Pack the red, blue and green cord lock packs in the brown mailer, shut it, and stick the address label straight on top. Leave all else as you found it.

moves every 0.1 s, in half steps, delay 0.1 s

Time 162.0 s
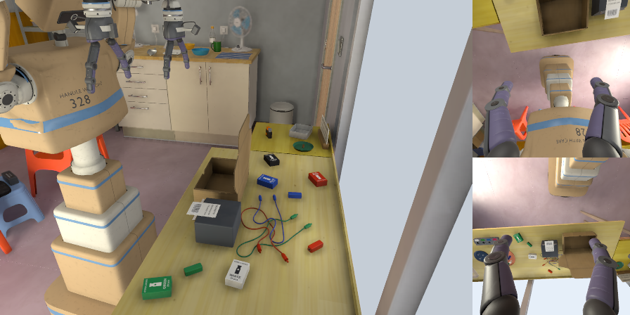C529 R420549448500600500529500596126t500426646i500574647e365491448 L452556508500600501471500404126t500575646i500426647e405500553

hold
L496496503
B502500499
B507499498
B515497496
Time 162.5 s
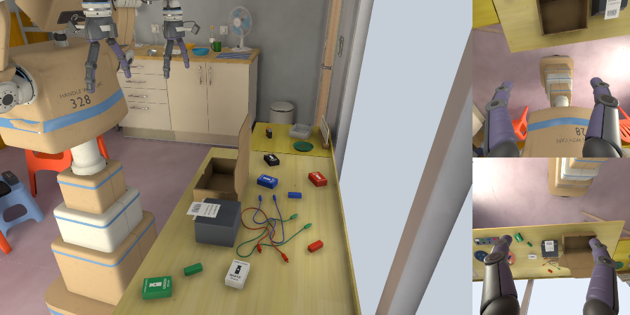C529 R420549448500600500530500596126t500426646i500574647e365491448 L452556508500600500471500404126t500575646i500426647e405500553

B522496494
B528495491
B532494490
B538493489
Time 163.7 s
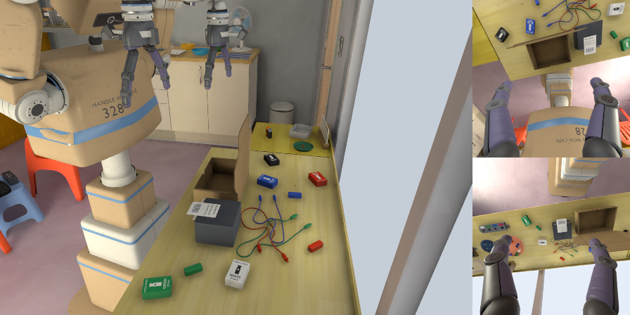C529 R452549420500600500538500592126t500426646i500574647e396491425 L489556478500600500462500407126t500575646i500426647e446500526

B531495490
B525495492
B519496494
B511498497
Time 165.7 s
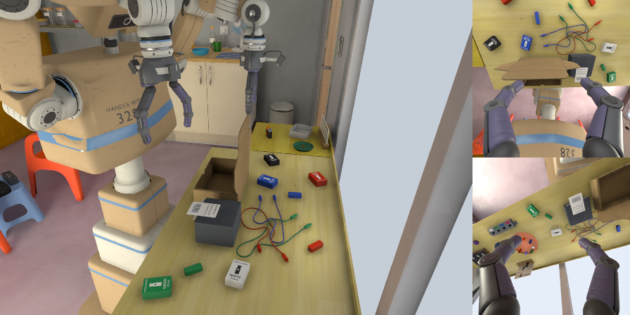C529 R464566402505600493563502578094t500443646i500553647e405496397 L513573466497600496488496401093t500557646i500447647e474506518

R495598474495532495500t500501500i500499500e523544447 L541600525498450502500t500497500i500501500
R493598475495530495500i500492500e527544457 L536598528498452502500t500501500i500507500
R491600473495528495500t500502500i500498500e533552455 L530598531500452502500t500499500i500502500
R491596473495524497500t500502500 L524586532502456500500t500496500
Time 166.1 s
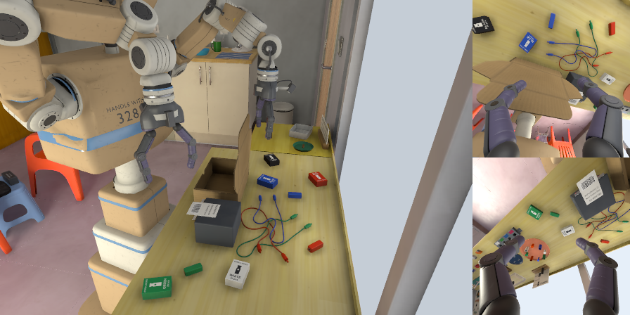C529 R464587396506599487579503561086t500446646i500549647e409505385 L522595470496600493524495403086t500553647i500450647e489516522

R489588474497520496500t500506500i500495500 L515570528502466500500t500497500i500503500
R488574478498514498500t500503500i500501500 L510550523502476500500t500494500i500510500
R487548484498508498500 L505532517500484500500t500499500i500502500
R488532488 L503526516500486500500i500496500
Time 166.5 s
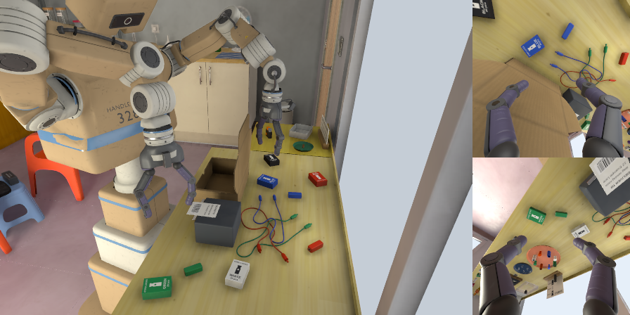C529 R462606390506599484587502549077t500451646i500545647e414515377 L526610475497600494548496412077t500549646i500455647e497524526

R490524492500502498500 L504536520502482500500
R490526490500504500500 L505552528504474499500
R487540484498508500500 L509572539504464499500e532558519
R482558479498516498500 L509584549506458499500
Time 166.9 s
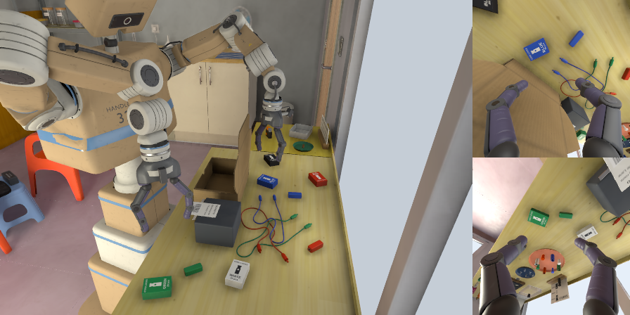C529 R460613387506598484588502547080t500451646i500548647e415519374 L528618479498600495559497420080t500549647i500452647e500529529

R477576476495526497500e513560469 L505582550506460499500
R473582472493534495500 L502568544506466497500
R475576472493534495500 L499546531504476497500
R480562479495532495500 L500526520502486500500
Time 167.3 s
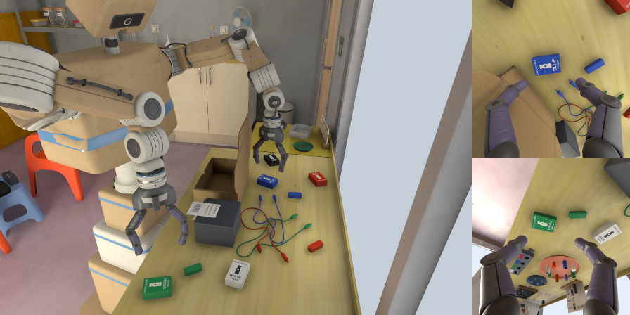C529 R456628382504598480595502530080t500451646i500548647e417530369 L530635489500600499580499439081t500549647i500452647e506541534

R485544486495524497500 L498510511502492500500
R490526492497514496500
R493510497498506498500
hold
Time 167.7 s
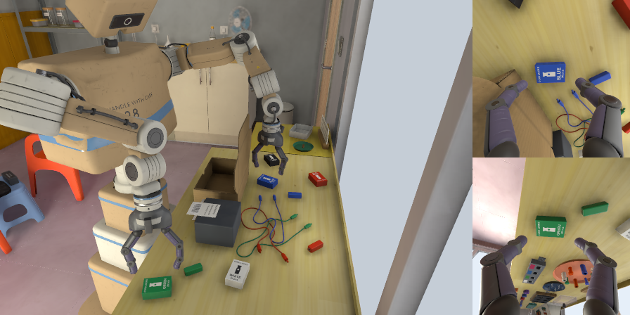C529 R453639378503597476599500513080t500451646i500548647e419537367 L530639491500600500584500445081t500549647i500452647e507543535

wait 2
L498498502
hold
R499494504 L499496504
hold
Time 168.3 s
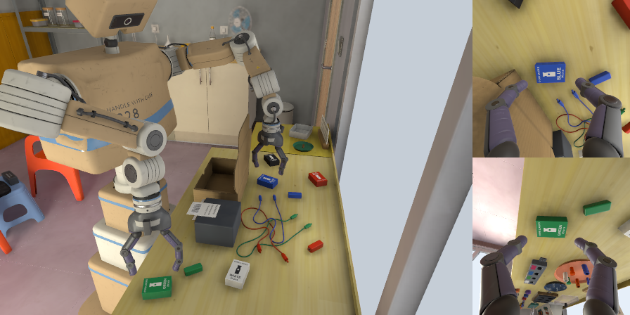C529 R453639378503597476599500512080t500451646i500548647e420538367 L530639491500600500584500445081t500549647i500452647e507543535

L496496503
hold
hold
R498504500 L498504502
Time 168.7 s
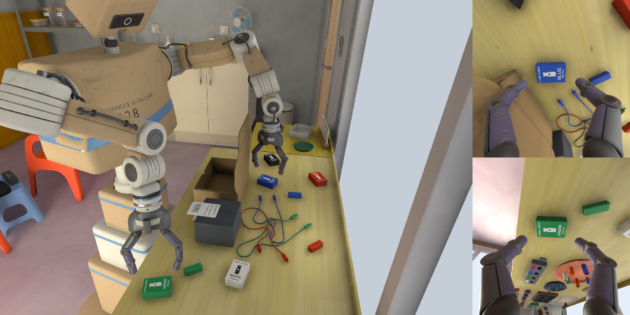C529 R453639378503597476599500512080t500451646i500548647e420538368 L529639491500600500584500445081t500549647i500452647e507543535

R498514498 L498516502
R497530494e502538489 L498532502
R499542492e501554486 L496544501498502500500
R497546492 L496544501
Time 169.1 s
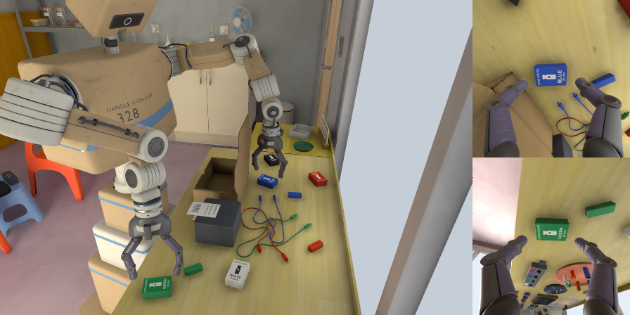C529 R453644377503597476599500512080t500451646i500548647e420541367 L530644491500600500584500445081t500549647i500452647e508545535

R499538496 L498538500
R500528500 L498530502
R498518500e499524496 L498520502e503528495
R498508500 L498510502e500522498
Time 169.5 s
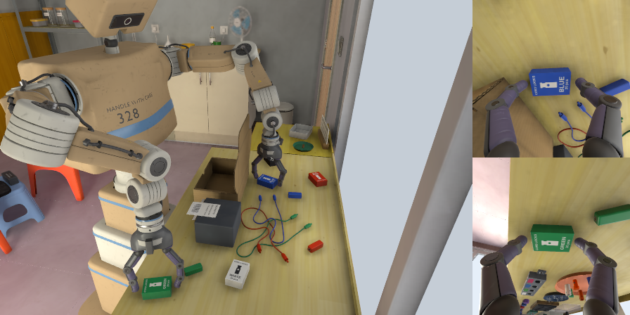C529 R453652376503597476599500512080t500451646i500548647e421549365 L529652491500600500583500444081t500549647i500452647e508551533

hold
R498498502
hold
Rt500505500i500495500 Lt500494500i500505500
Rt500511500i500489500 Lt500488500i500511500
Ri500488500 L497496505502498500500i500511500
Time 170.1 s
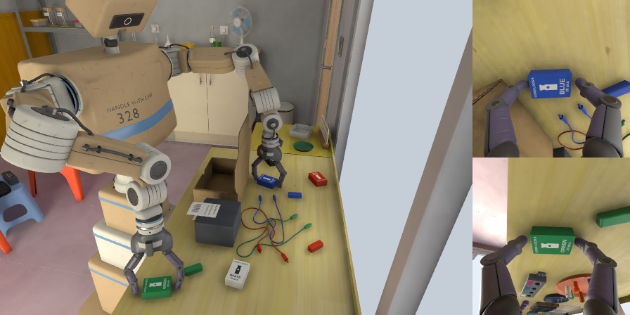C529 R453653376503597476599500512078t500452646i500547647e421551365 L529653491500600499583500444078t500548647i500453647e508554534

Rt500508500i500488500 Lt500491500i500512500
R498498502502500500500t500500499i500499500 Lt500500499i500501499
Rt500504499i500495499 Lt500496499i500506499
R498496502t500508499i500489498 L498494502t500492498i500512498
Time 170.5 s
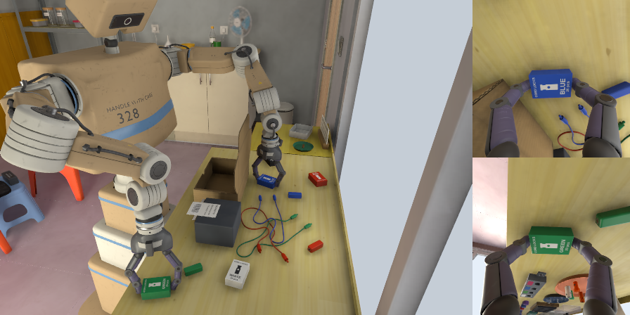C529 R453653376503597476599500512062t500460646i500538647e420551365 L529653491500600500584500445062t500539647i500461647e508553533

R498486502t500511499i500485497 L499486504t500490499i500515498
R498476502 L499476508
R498462502t500512498i500484497 L501458514500498500500t500488498i500516497
R498454502 L502442522500496500500
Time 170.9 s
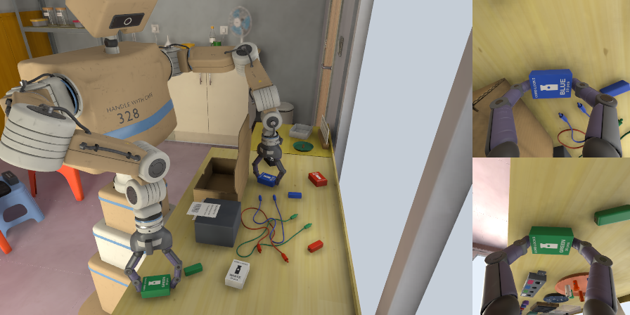C529 R453651376503597477599500512059t500462646i500537646e419550364 L529650492500600500584500445059t500538646i500462647e508552534

R498460502 L501436538500492500500
R498468502 L504436556500486500500
R500468502 L506452578500478500500
R500462502 L507468596500472500500
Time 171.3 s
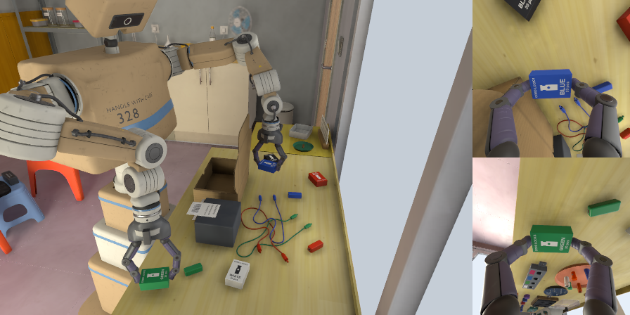C529 R453643376503597477599500513059t500462646i500537646e418545364 L530638499501600500587499450058t500537646i500462646e509544543

R498466502 L507480606500468502500
R496472503 L506482611500464502500
R498464500 L491482609500460502500
R498456500e495470507 L475482596500458500500e477494587
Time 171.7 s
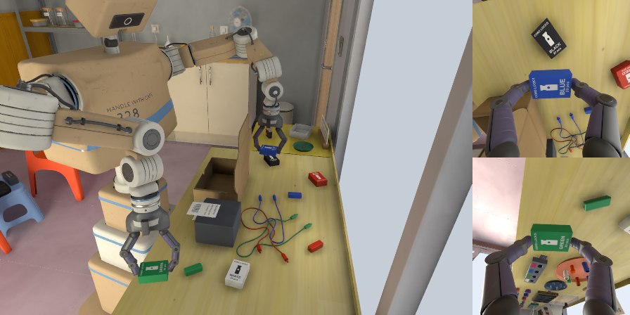C529 R453637376503597477599500512059t500462646i500537646e416541364 L532633520500600500596500471058t500537646i500462646e508541564

R498458500e496466509 L454482571502458500500e476492571
R498470502e499474508 L437482544502460500500
R498484500e503486508 L436484518500468502500
Re503496504 L445488502500478502500
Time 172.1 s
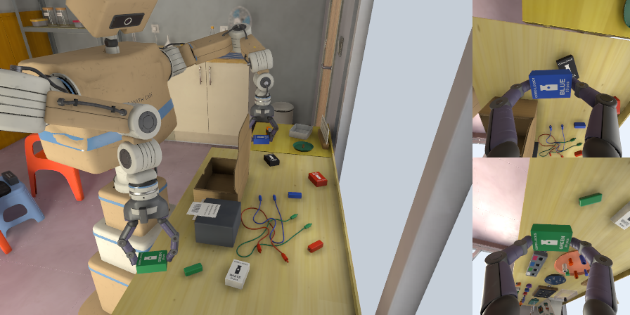C529 R453629376503597477599500513059t500462646i500537646e414535365 L524630535501600500600499500058t500537646i500462646e503540581

L456492494502486502500
L464494490500490500500
L463494486500490500500
L452492480500486502500
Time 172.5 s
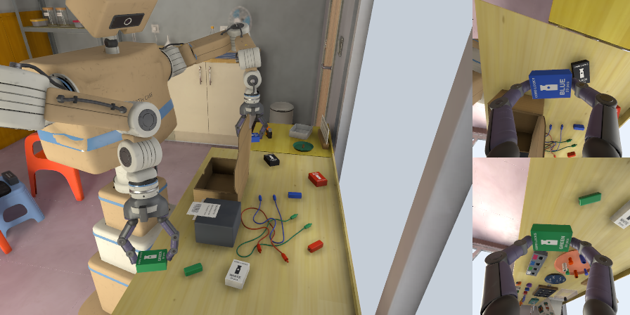C529 R453629376503597477599500512059t500462646i500537646e414535365 L515629535501600500599499513058t500537646i500462646e502540583

L439492464500482502500
L429496446500480502500
L431500423500482500500
L441504407500486500500e525488392
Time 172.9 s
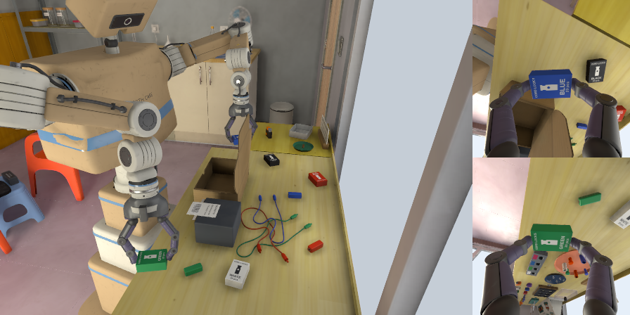C529 R453629376503597477599500512059t500462646i500537646e414535365 L503628528501600500597499525058t500537646i500462646e504538576

L458508400498492502500e516494385
L470512400498496502500e508502389
L479512408
L487508425
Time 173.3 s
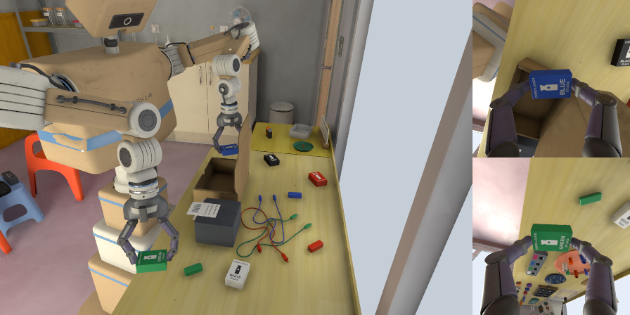C529 R453629376503597477599500512059t500462646i500537646e414535365 L494630508500600501595499532058t500537646i500462646e508537553

L491506451
R498496502 L494502469
L496500487
hold
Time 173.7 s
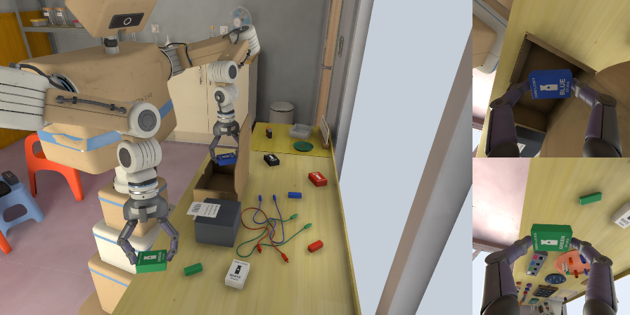C529 R453629376503597477599500512059t500462646i500537646e414535365 L492632495500600501595500532058t500537646i500462646e507538540

hold
hold
hold
L500506502
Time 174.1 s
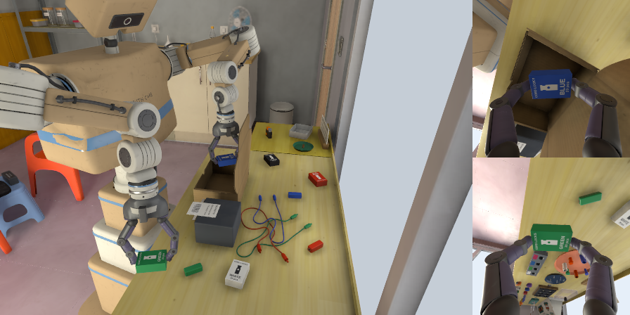C529 R453629376503597477599500512059t500462646i500537646e414535365 L492632495500600500595500532058t500537646i500462646e507538540

L501516504
L501534504
L499546504
L499552504498498500500
